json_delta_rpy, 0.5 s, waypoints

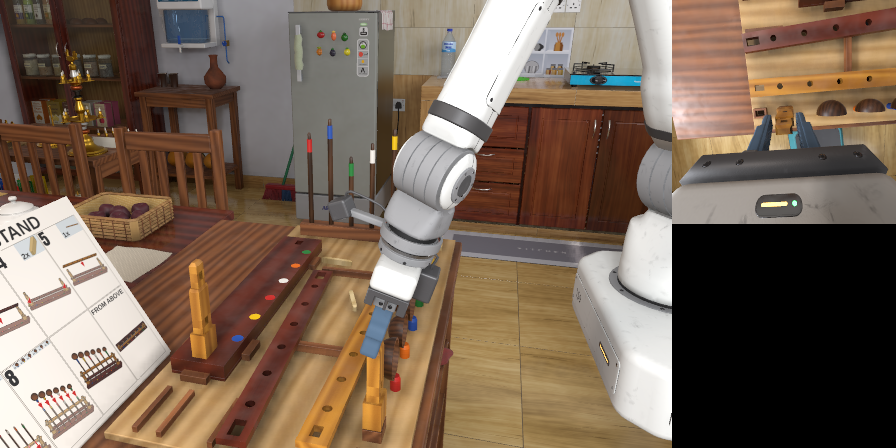R 460 190 161, 28 -2 -96, -9 -100 0, 34. Base. Camera 393 785 542, 17 -92 -36, -98 -18 -1

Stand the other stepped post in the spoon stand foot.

{"arm": {"position": {"x": 0.1, "y": 0.0, "z": 0.2}, "grip": 0.00}, "base": {"forward": 0.2, "left": 0.0, "turn_left": 0.0}}
